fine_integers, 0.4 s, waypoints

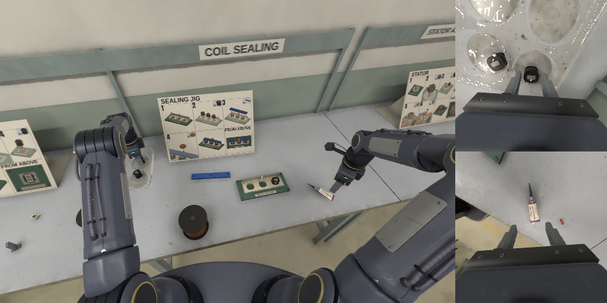R 443 -414 108, 0 0 -100, 80 -60 0, 60. L 621 410 34, 0 0 -100, 91 41 0, 41. Base. Head 0 49. Camera 52 0 741, 66 0 -75, 0 -100 0
44309,-41369,10754,-28096,-13959,2,6039,62135,41041,3364,17129,26327,38,4105,0,0,0,-4,8517

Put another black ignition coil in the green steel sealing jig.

44316,-41384,10744,-28107,-13948,-7,6039,62120,41030,3072,17122,26328,41,3805,1,1,0,-31,8515
